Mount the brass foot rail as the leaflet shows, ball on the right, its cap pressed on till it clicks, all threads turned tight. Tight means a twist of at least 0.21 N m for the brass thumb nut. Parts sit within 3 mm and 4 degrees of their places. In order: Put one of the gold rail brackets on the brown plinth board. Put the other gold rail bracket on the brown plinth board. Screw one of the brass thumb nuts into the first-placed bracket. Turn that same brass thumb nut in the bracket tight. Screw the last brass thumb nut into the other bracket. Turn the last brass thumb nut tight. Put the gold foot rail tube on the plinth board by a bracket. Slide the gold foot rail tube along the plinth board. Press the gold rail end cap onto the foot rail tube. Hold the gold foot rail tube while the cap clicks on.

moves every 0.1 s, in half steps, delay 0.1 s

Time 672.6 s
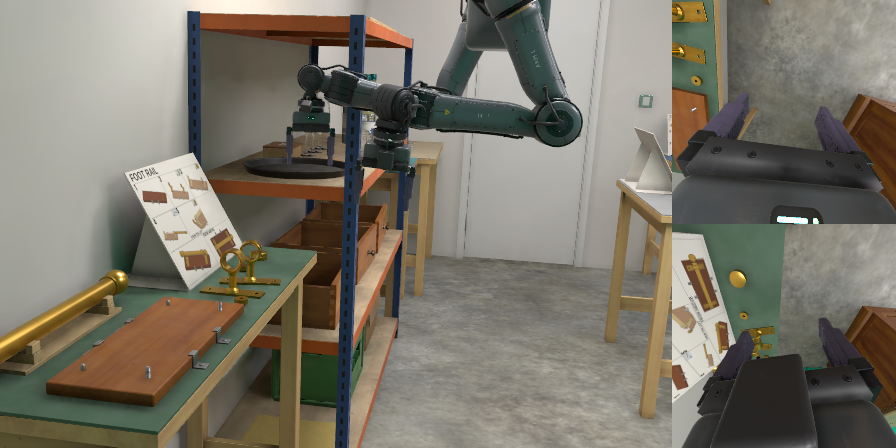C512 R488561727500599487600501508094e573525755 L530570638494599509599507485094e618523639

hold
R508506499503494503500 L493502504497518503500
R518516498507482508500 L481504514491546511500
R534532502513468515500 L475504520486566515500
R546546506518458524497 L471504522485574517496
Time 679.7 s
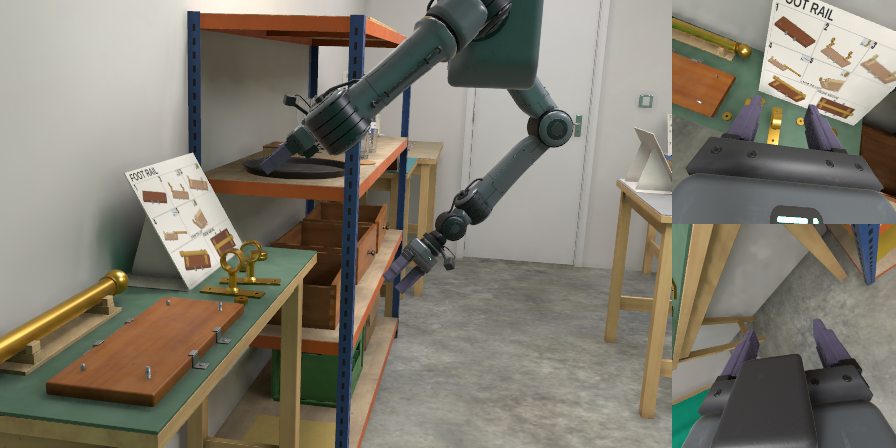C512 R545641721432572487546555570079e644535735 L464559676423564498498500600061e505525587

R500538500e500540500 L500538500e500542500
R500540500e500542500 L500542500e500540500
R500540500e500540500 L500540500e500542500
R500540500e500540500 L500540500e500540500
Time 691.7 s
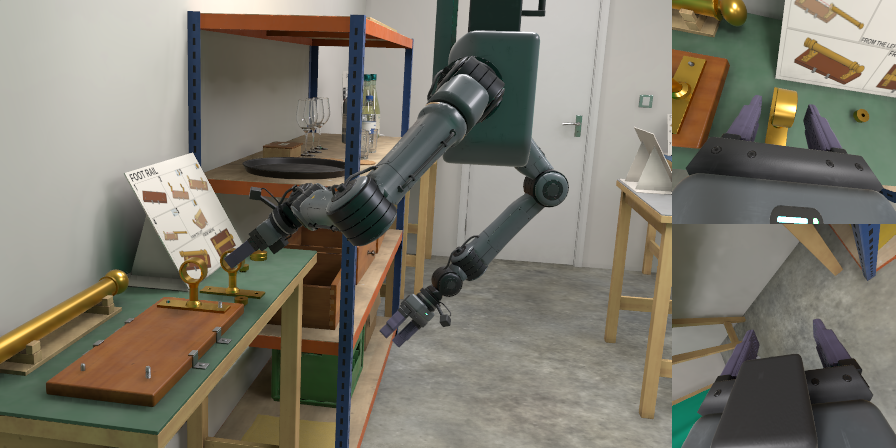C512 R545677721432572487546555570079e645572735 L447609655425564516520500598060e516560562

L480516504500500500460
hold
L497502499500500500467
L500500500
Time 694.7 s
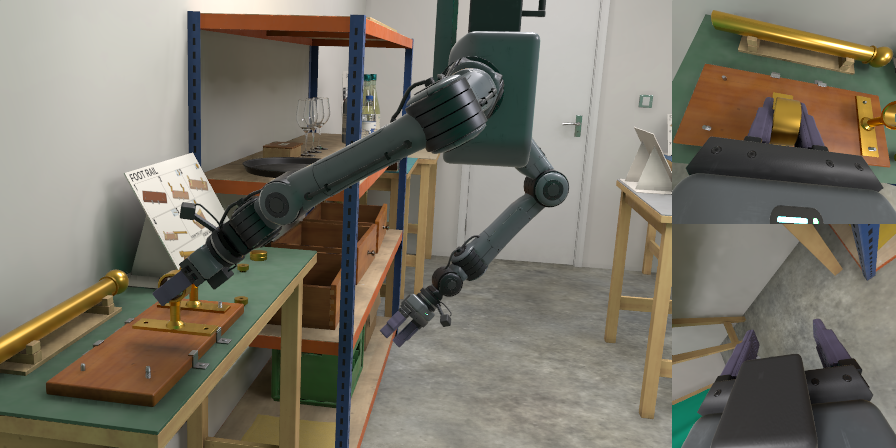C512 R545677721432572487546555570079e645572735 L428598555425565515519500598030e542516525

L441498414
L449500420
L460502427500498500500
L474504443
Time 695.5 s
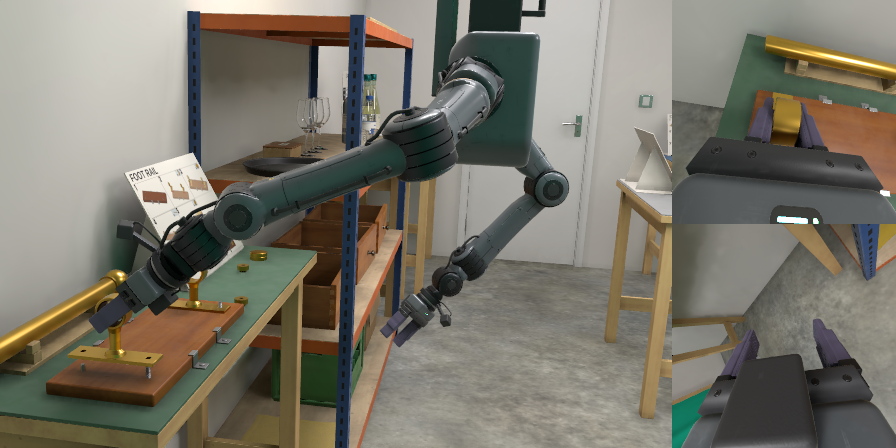C512 R545677721432572487546555570079e645572735 L413600530425565514518500598030e535526529

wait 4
L497496499
hold
hold
hold
L499500498498500501500
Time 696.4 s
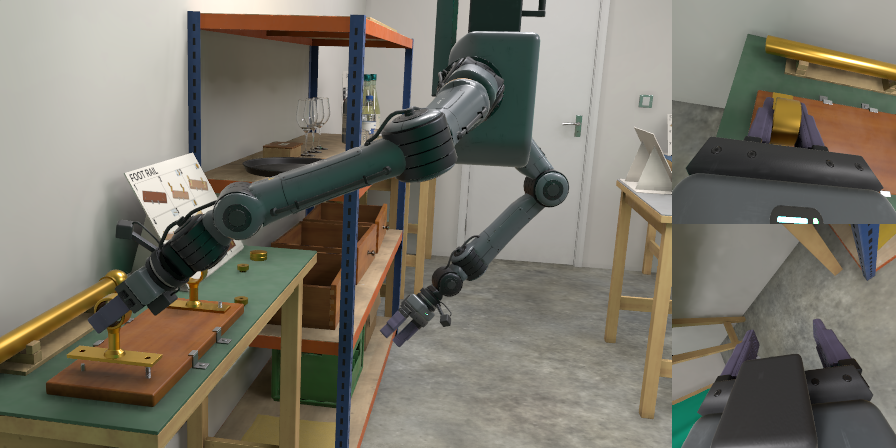C512 R545677721432572487546555570079e645572735 L413600530425565514518499598030e535526529

L499506498
L500512500
L500512500
L499514498
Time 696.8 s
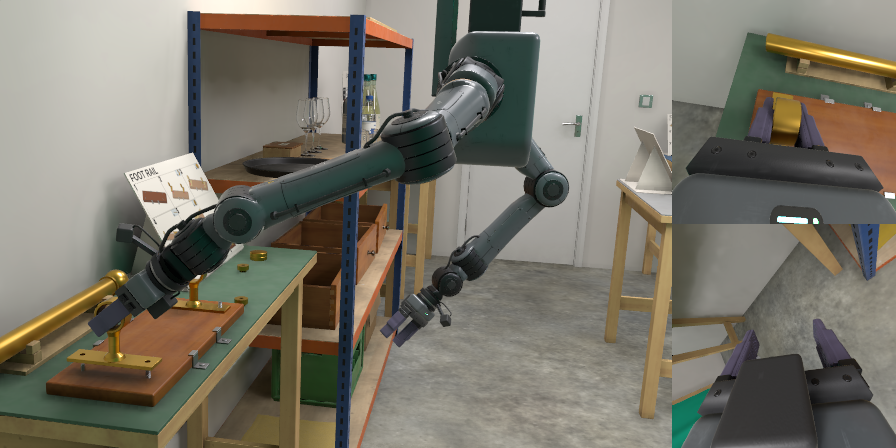C512 R545677721432572487546555570079e645572735 L413602530425565514519500598030e535528530

L499518498
L500516500
L500510500
L499504498
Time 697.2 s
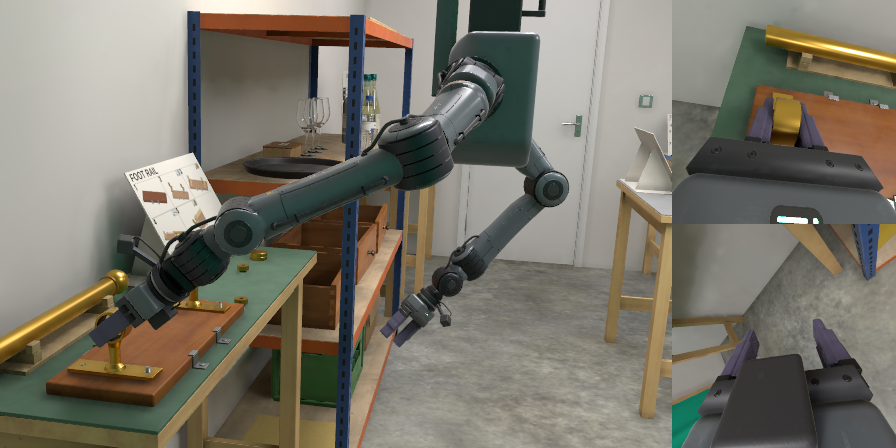C512 R545677721432572487546555570079e645572735 L413606530425564514518500598030e534530531

hold
hold
hold
L500502500500498500524
hold
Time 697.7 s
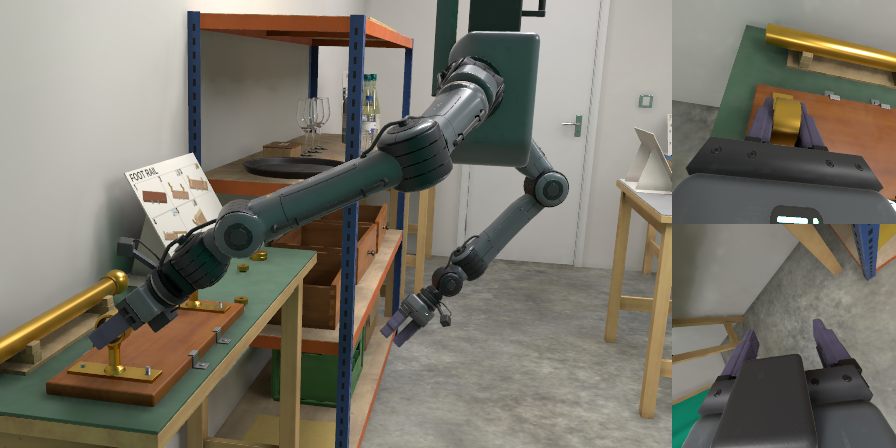C512 R545677721432572487546555570079e645572735 L413607530425564514518500598030e534530531

hold
hold
hold
hold
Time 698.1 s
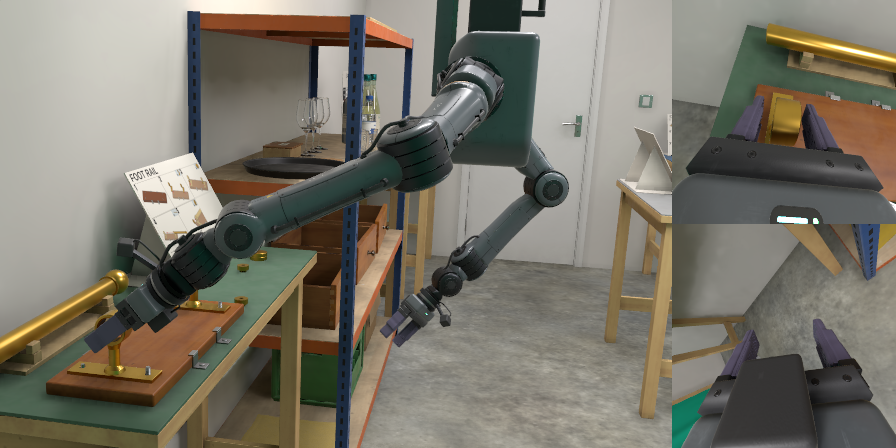C512 R545677721432572487546555570079e645572735 L413607530425564513518500598054e534530531

L500500500
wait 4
L502500499
hold
hold
hold
L516484497
L534468495
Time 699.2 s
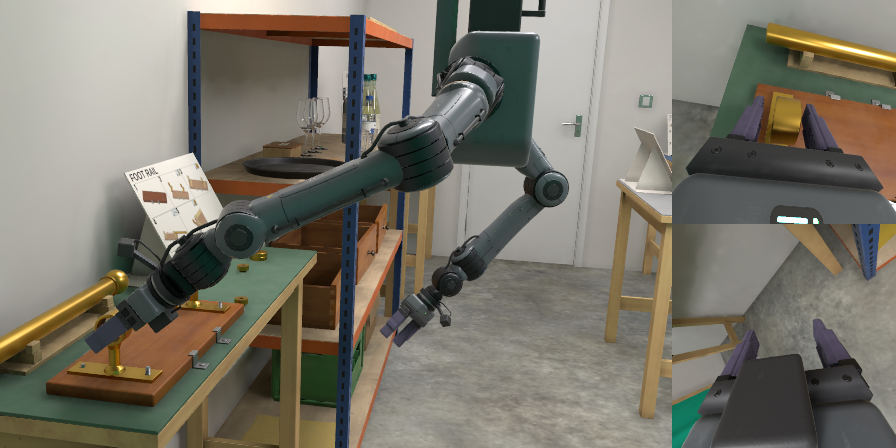C512 R545677721432572487546555570079e645572735 L413607530425564513518500598054e534530531

L551456501
L560454517
L559466546
L555482573
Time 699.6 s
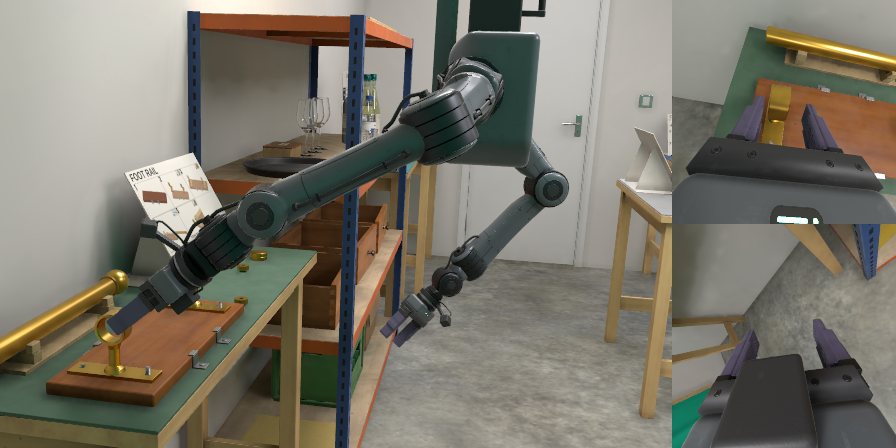C512 R545677721432572487546555570079e645572735 L423598531424564513517500598054e543516525

L551498589
L545506595
L541512598500502500500
L538514601
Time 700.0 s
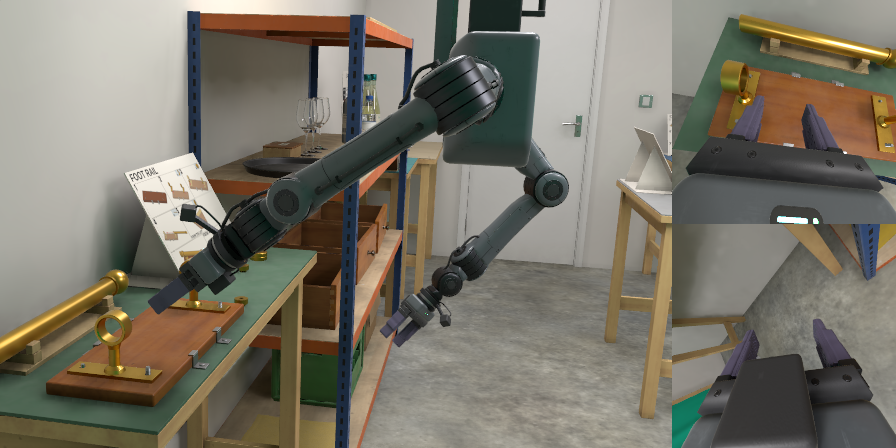C512 R545677721432572487546555570079e645572735 L435597552424564513518500598054e546507524

L536516602
L534518602
L534518600
L534518600
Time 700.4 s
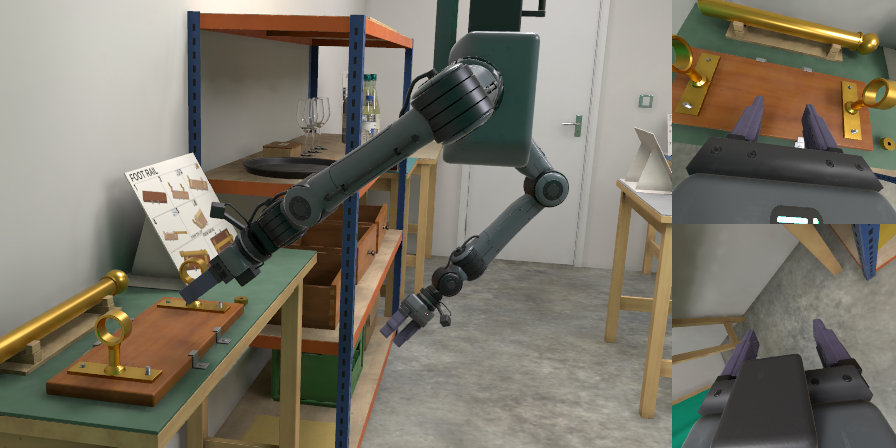C512 R545677721432572487546555570079e645572735 L443600575425564514518500598054e545514524

L534520600
L534520602e480562517
L534520602
L533518603
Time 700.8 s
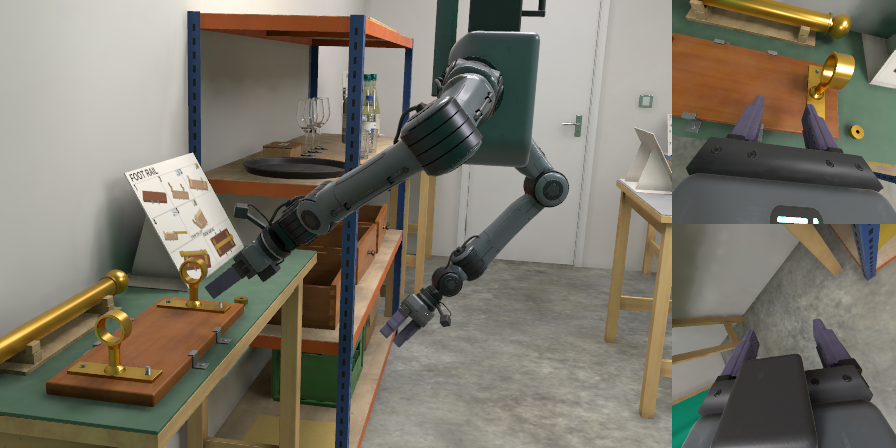C512 R545677721432572487546555570079e645572735 L450604594425564514518500598054e542524527

L534522600
L531520599
L530520595
L526516588
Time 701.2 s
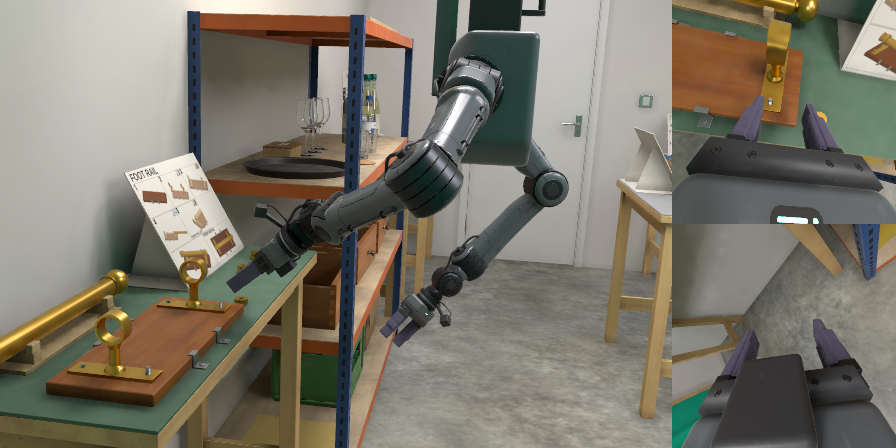C512 R545677721432572487546555570079e645572735 L456609617425564514518500598054e538542534

L519514567
L514510546
L507504521
L502500506
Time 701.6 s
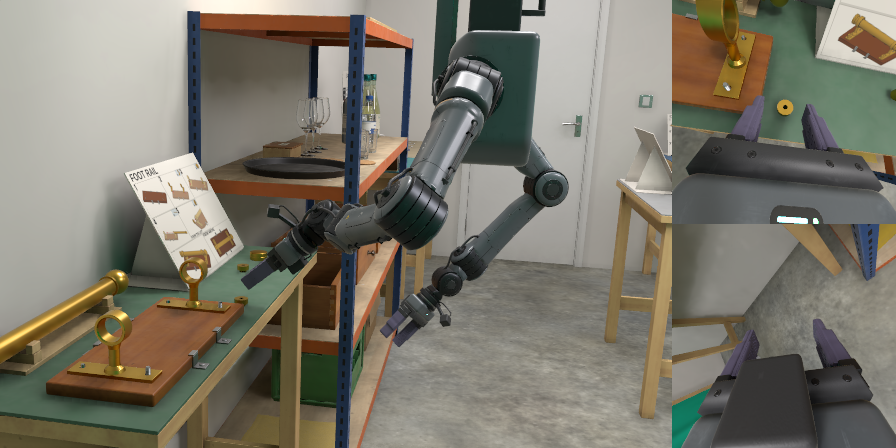C512 R545677721432572487546555570079e645572735 L461612633425564514518500598054e534556544

hold
hold
L488514502
L476530503
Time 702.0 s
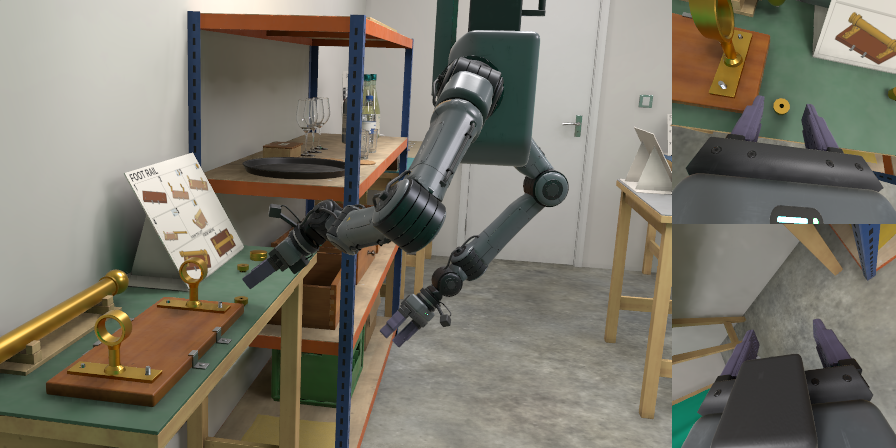C512 R545677721432572487546555570079e645572735 L461612633425564514518500598054e534556544

L471540507
L473544507502502499463
L482536504
L490526501500500500500
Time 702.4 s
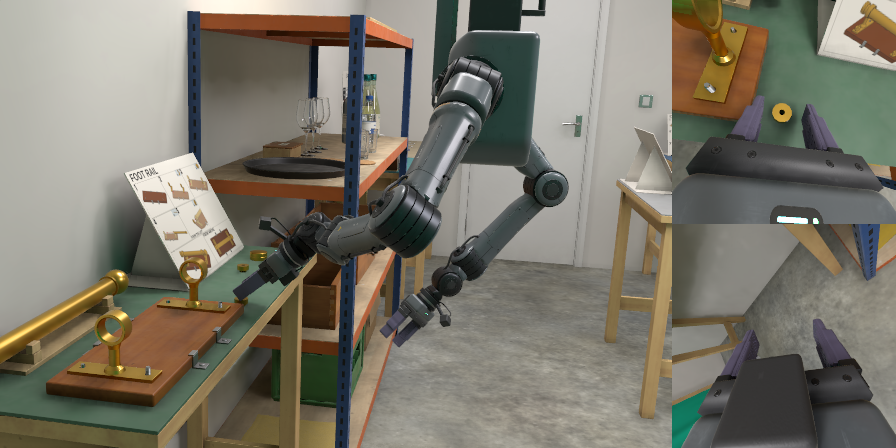C512 R545677721432572487546555570079e645572735 L455621634425564515519500598054e533560548

L496514501
hold
hold
hold
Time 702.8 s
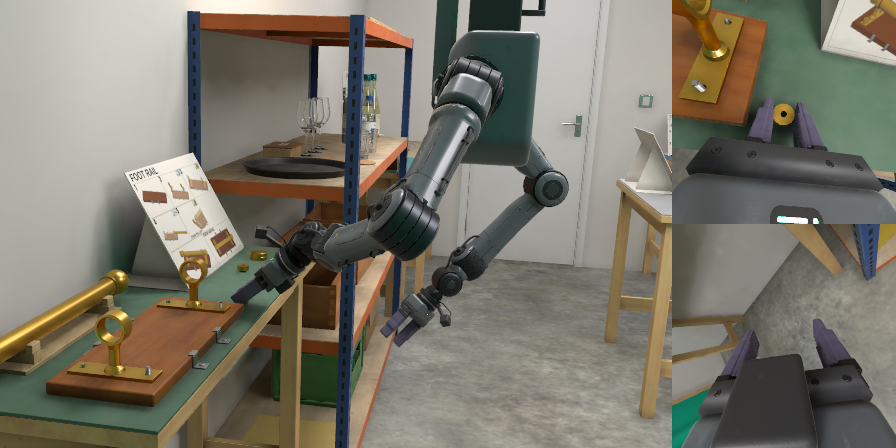C512 R545677721432572487546555570079e645572735 L454623634425564514519500598029e533561549

hold
hold
L499482498
L498462494
L494448481
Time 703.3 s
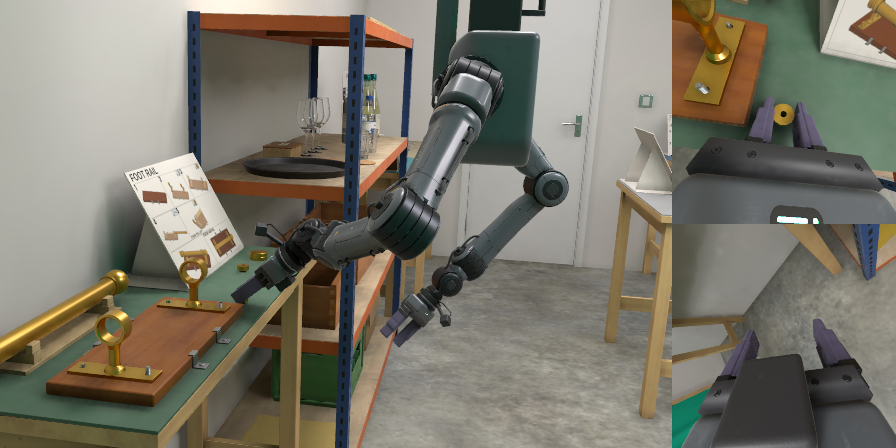C512 R545677721432572487546555570079e645572735 L454619634425564514519500598029e533559548

L491446465
L484456444499500498500
L479472427
L476488424
